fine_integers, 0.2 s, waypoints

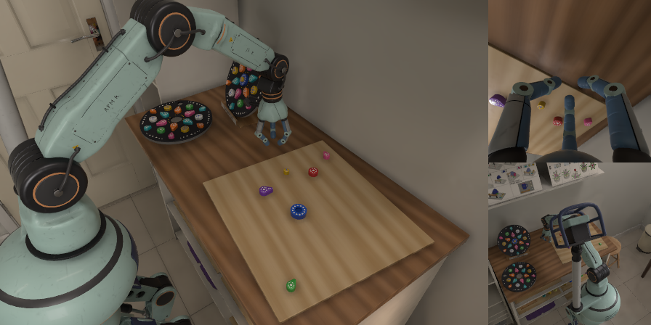R 572 68 63, 2 -3 -100, 100 -7 2, 31, tips 0 -24 147, 20 12 147, -20 11 147. Base. Camera 66 -633 721, 37 66 -66, 85 -52 -5
57183,6809,6265,22712,21203,-174,3060,0,-2355,14667,1995,1171,14652,-2023,1140,14656,0,0,0

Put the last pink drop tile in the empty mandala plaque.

61500,1704,6278,25794,17090,12,3085,0,-2360,14665,2050,1217,14657,-1990,1179,14665,1,-19,0
